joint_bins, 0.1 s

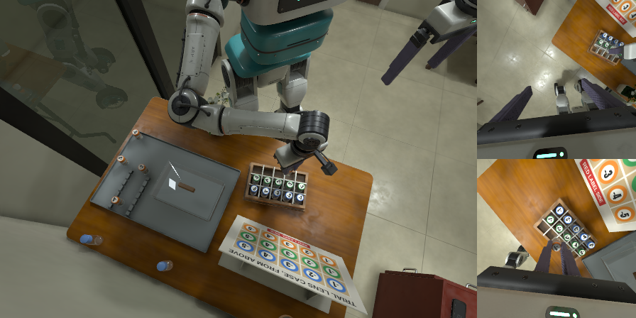R joints 63 34 -63 97 -111 103 51, 476 -170 130, 0 1 -100, 7 -100 -1, 22. L joints 106 32 -74 97 -72 112 -109, 420 133 379, 0 0 -100, 0 -100 0, 128. Torso joints 366. Base. Camera 652 -419 852, -34 15 -93, 38 93 1

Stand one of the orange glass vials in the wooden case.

131 117 125 117 126 127 129 19 128 128 128 128 128 128 128 255 128 128 128 128
